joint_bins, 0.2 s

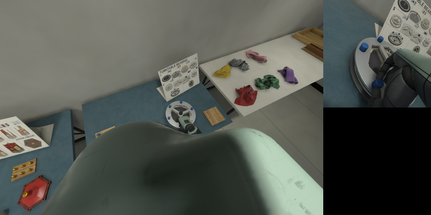R joints 80 -14 114 33 -81 -60, 258 -298 823, 2 0 -100, 94 -33 2, 9, tips 22 36 127, 25 74 129, 8 54 76, -13 52 68. Torso joints 717. Base. Camera 86 -30 1678, 41 -22 -89, -47 -88 0

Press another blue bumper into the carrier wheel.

127 128 139 127 120 135 32 128 124 128 127 132 128 128 128 128 128 128 128 128 128 128 128
